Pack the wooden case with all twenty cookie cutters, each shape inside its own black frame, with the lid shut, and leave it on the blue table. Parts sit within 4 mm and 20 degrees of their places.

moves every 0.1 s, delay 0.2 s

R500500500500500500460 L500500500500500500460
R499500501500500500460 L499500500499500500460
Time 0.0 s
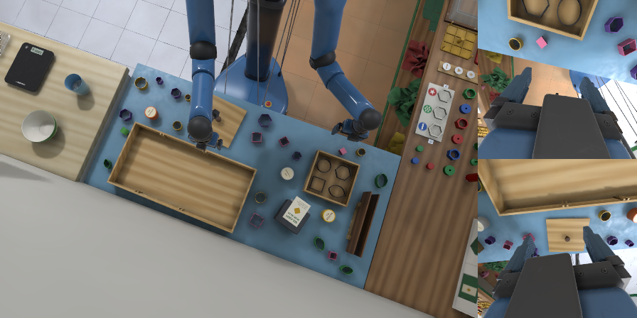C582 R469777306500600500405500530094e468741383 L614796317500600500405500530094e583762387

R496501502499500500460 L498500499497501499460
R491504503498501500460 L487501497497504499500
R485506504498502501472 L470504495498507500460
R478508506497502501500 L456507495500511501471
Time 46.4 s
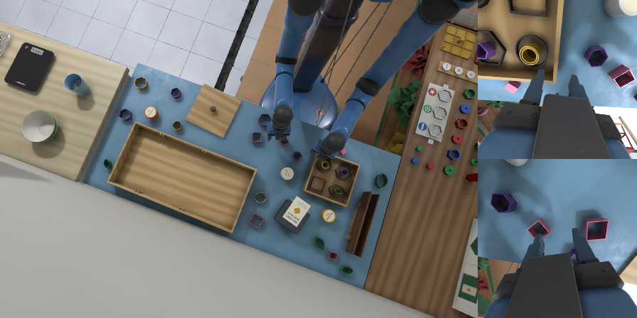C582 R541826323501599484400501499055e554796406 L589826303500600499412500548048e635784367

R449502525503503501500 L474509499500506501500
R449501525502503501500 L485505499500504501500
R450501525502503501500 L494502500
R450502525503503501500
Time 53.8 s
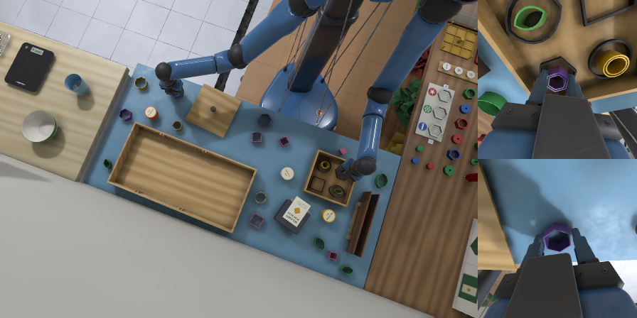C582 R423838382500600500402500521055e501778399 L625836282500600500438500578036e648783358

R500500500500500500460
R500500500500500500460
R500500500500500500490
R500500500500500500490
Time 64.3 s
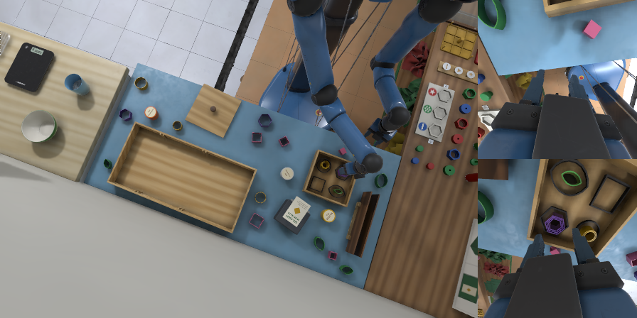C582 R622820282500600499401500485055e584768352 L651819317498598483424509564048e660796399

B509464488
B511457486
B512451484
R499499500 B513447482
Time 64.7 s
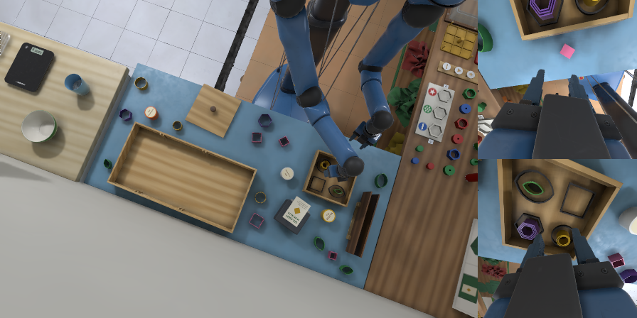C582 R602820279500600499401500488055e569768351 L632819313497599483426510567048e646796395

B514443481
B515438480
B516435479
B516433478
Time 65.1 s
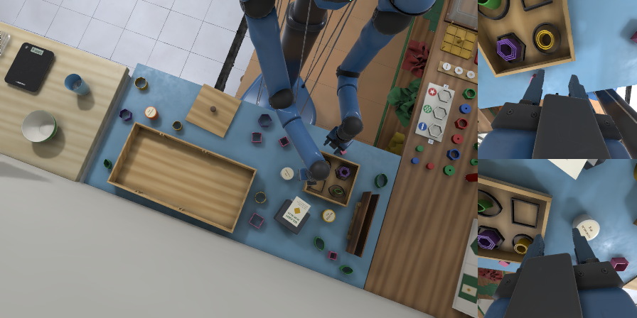C582 R570820275500600499400500494055e542768349 L601819308496599483430509571048e621796389

B516432478
B516432478
B516433478
B516435478
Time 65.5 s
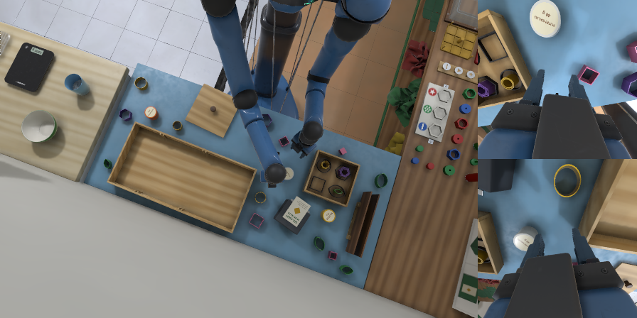C582 R529820273500600499400500501055e507768348 L562819304495599484435510575048e589796383

B515437479
B514440480
B514444482
B513449483
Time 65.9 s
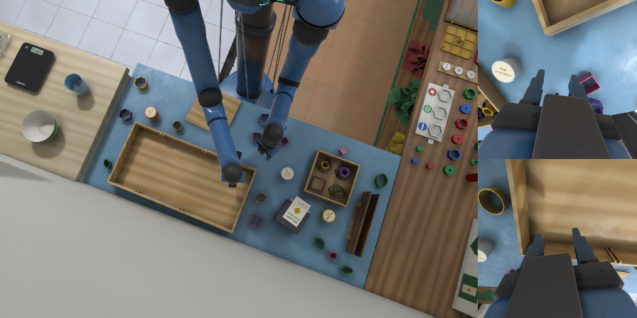C582 R490820274500600499400500507055e472768351 L525819302494599484440510580048e556796380

B511455485
B509461487
B508467489
B507474492
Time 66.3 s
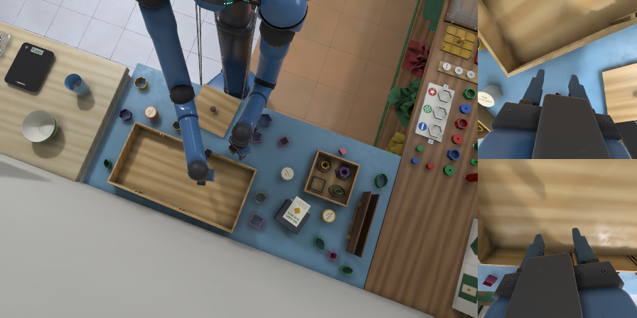C582 R460820276500600499401500512055e445768354 L497819303494599484444510582048e531796379

B505482494
B503490496
hold
hold
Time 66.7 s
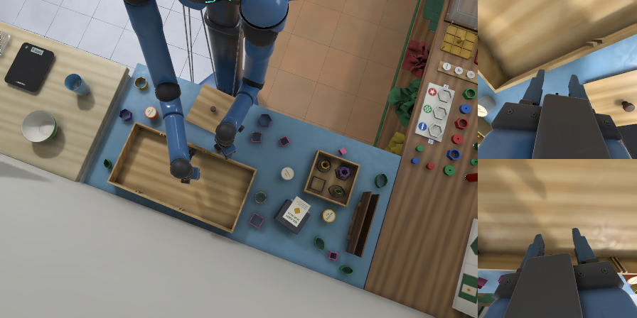C582 R446820278500600499401500515055e431768356 L483819304493599484446510584048e517796379

hold
hold
hold
hold
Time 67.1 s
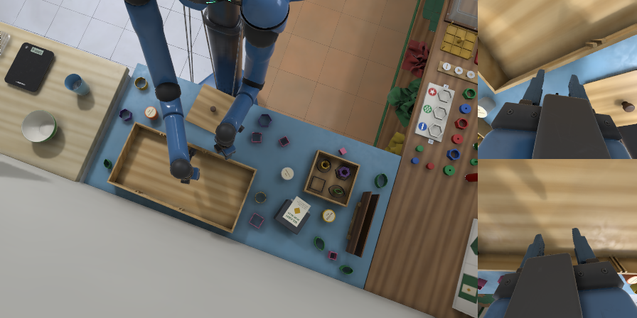C582 R446819278500600499401500515055e430768356 L484819303493599484446509584048e516796379

hold
hold
hold
R495499501499499500484 L496499503500500500507
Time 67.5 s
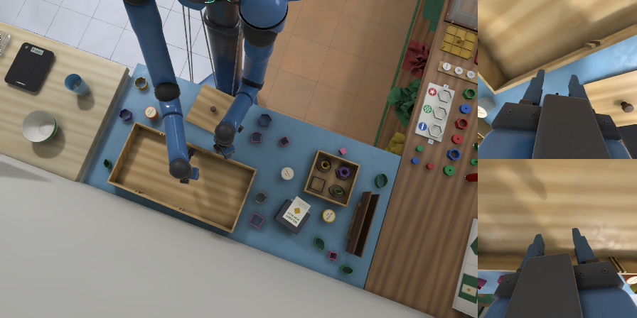C582 R446820278500600499401500515055e430768356 L483819303493599484446510584048e516796379

R488499502498498500500 L489499507500501501500
R476500504497497500500 L478499514500501502500
R465500505495496501500 L469499520500501502500
R456500506494495501500 L461499525500502503500
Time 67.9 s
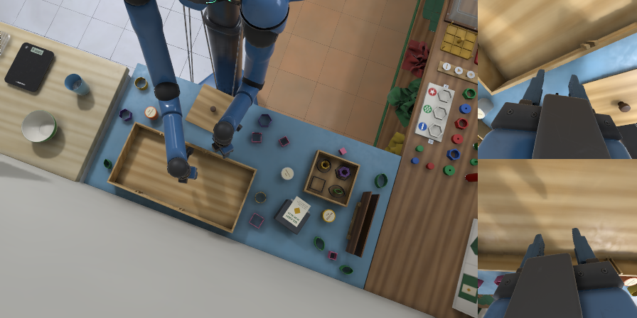C582 R443819278500600497401500513055e429770358 L480819305492598484447509584048e516796379

R450499507493494501500 L455499528501502504500
R448499507492493500500 L453500529501502504500
R447499507492493500500 L452500530501502504500
R447499507493494500500 L452501530501503504500
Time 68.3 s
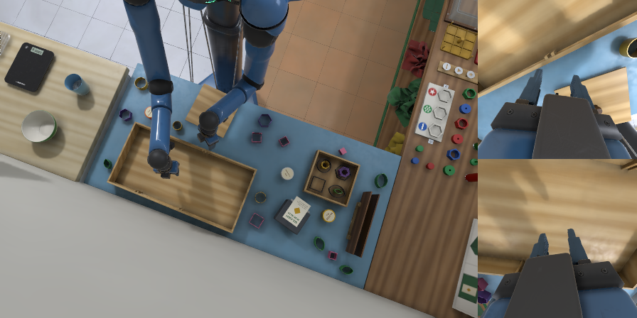C582 R422819281500599487400500504039e421777365 L462819317488598485449506586055e516796381

R448499507493494500500 L452503530501503504500
R448499507492493500500 L452505529501502505500
R447499507492493500500 L455509528501502505500
R448499508493493500500 L463516523
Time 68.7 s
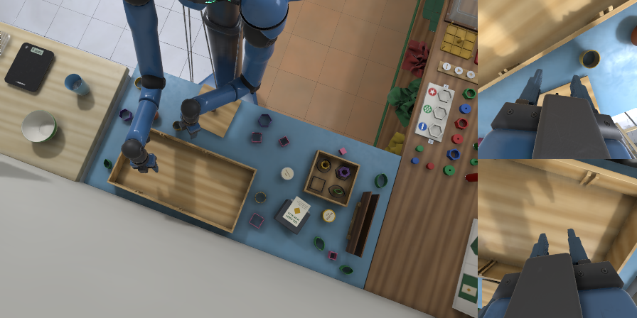C582 R399819284502597476400501494039e411783373 L441820330482597487452503587055e513796379

R448498507492493500500 L473521517500501503500
R448499508492494499500 L484519510
R449499508493494498500 L493513504501501501500
R449501507493493499500 L498506501
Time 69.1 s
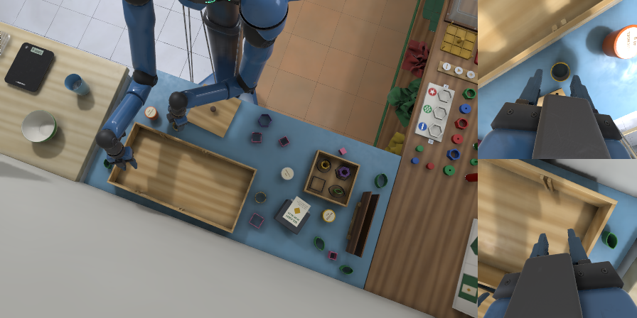C582 R375818288506593465401500483039e402785379 L427828339478597487453501588055e509796378

R450505507493494499500 L500502500
R457509506493495499500
R466511505495496499500 L500500500
R478511504497497499500
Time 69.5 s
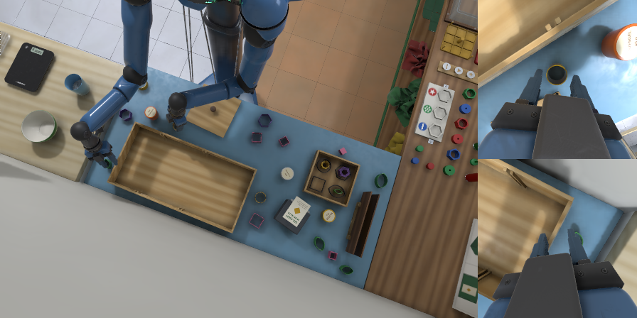C582 R351820291513588455404500472039e389783382 L426830340477597488454500589055e509796379

R489508502
R496504501499500500500
hold
hold
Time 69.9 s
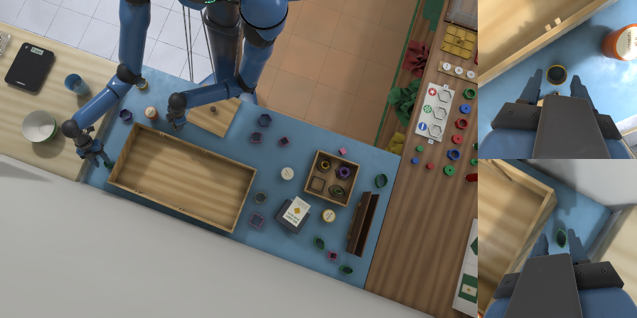C582 R345824292516587453405500470039e386781382 L426830340477597488454500589055e509796379

R500500500
L500501500
L499504500
L498508499
L498513499
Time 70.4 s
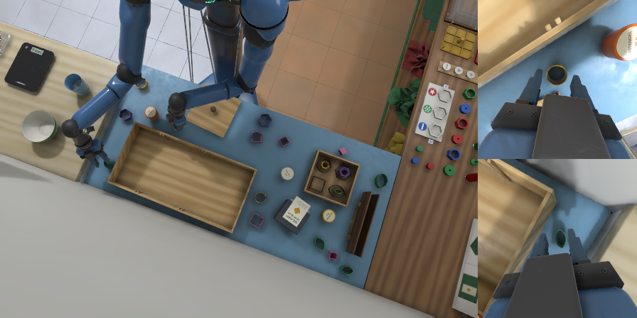C582 R345824292515586452405500470039e386781382 L426831340477597488454500589055e509796379

L499515500
L500511500
L501506500
hold
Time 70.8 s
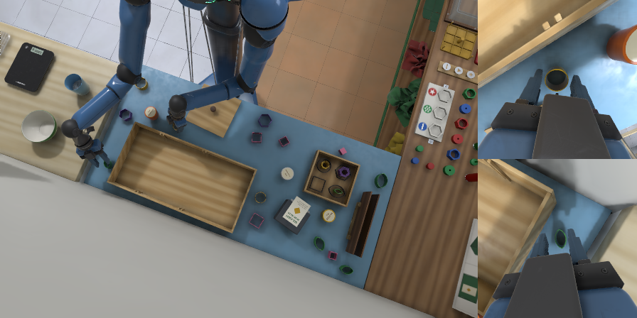C582 R345824292515587452405500470039e386781382 L425836340477597488454500589055e510796379

hold
L500499500499500500460
L500499500500500500460
L500500500500500500460
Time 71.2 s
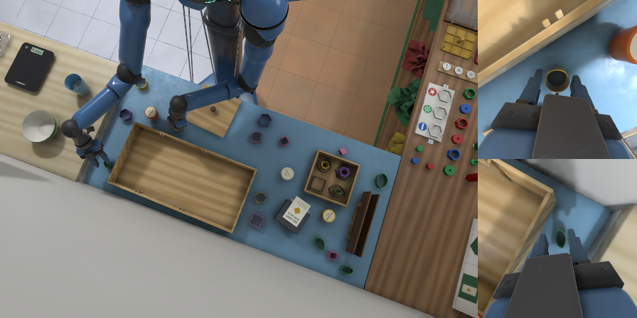C582 R345824292515587452405500470039e386781382 L425837340477597488454500589055e510796379

L500500500500500500460
L500499501500500500490
L500495500500500500490
L502488499500499500490
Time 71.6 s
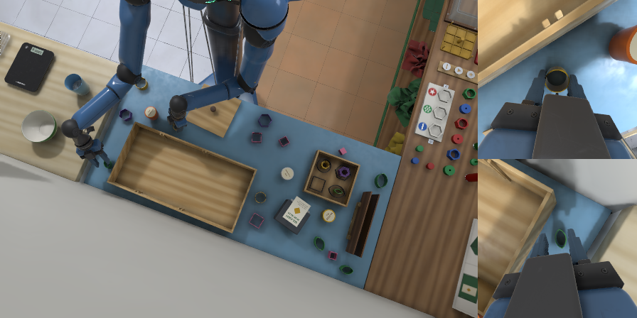C582 R345824292515587452405500470039e386781382 L425837340477597488454500589043e510796379

L509479495500497500500
L517473490500495500500
L528470484500492500500
L537472479500489500500
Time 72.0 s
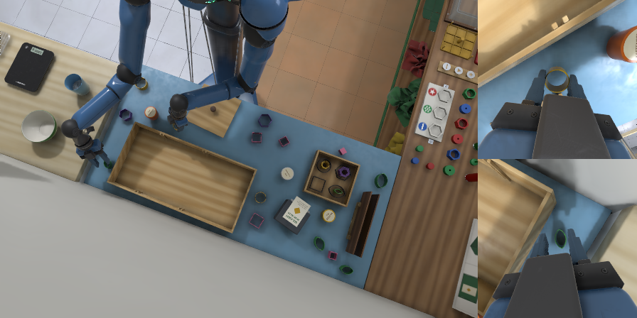C582 R345824292515586452405500470039e386781382 L429829337477597487450500587043e511796379

L544482476500486500500
L548492475500485499500
L550498475500485499500
L551500475499485499500
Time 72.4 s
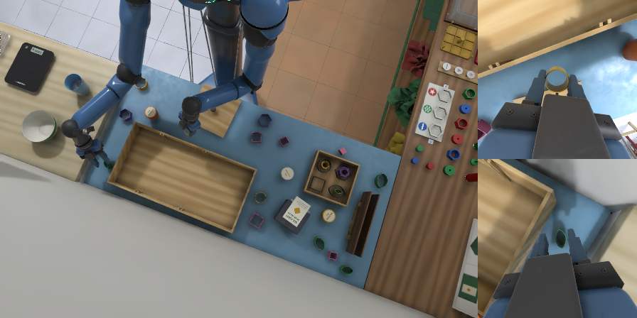C582 R345824292516586452405500470039e386781382 L445820329479596484436499577043e515796381

L551501476499484499500
L551501477500484499500
L552501478500485499500
L552501479499485499500
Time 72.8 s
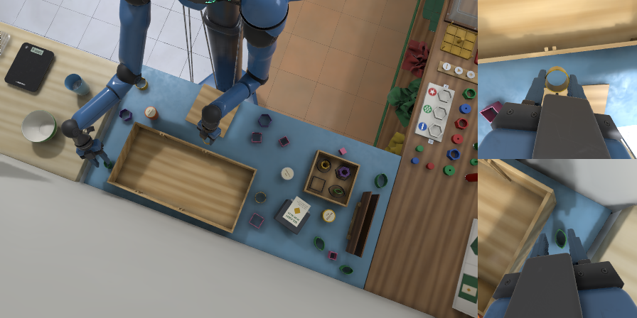C582 R345824292515586452405500470039e386781382 L467820318484597479420499560043e521796386

L553501481499484499500
L554501481500484499500
L554501482500484499500
L554501483500484499500
